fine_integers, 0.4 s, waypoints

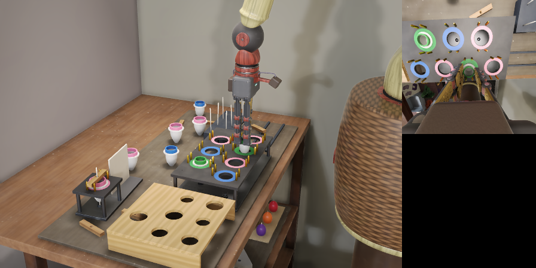R 454 -14 128, -1 0 -100, 0 -100 0, 29. Base. Camera 89 1158 687, 36 -84 -41, -92 -39 0
45359,-1413,12828,31398,53,-99,2908,0,0,0

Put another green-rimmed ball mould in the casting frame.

45312,-1394,10347,31397,51,-69,2360,1,-2,-2
